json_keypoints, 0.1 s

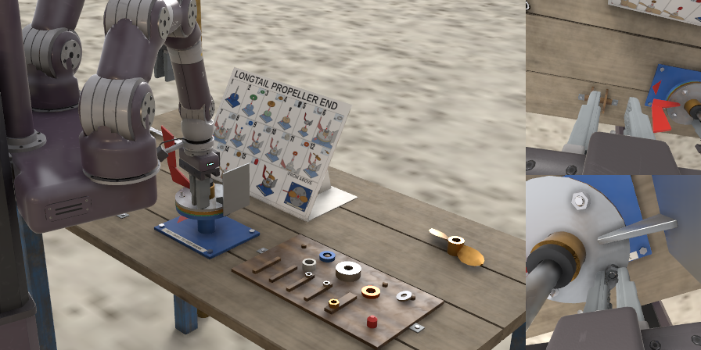R 341 104 107, 0 0 -100, 9 -100 0, 12. L 401 414 307, 0 0 -100, 26 -96 0, 30. Base. Camera -368 -1420 945, 45 79 -42, 87 -50 0
{"right": {"points": [340.5, 103.9, 226.7, 339.3, 119.5, 106.6, 342.2, 87.6, 106.7]}, "left": {"points": [401.3, 414.4, 426.8, 408.1, 390.2, 306.8, 394.9, 438.7, 306.8]}, "base": [0.0, 0.0, 0.000]}

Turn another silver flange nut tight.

{"right": {"points": [341.0, 101.7, 226.7, 334.5, 123.9, 106.7, 348.0, 78.8, 106.8]}, "left": {"points": [401.3, 414.0, 427.0, 408.1, 389.8, 307.0, 394.9, 438.3, 307.0]}}
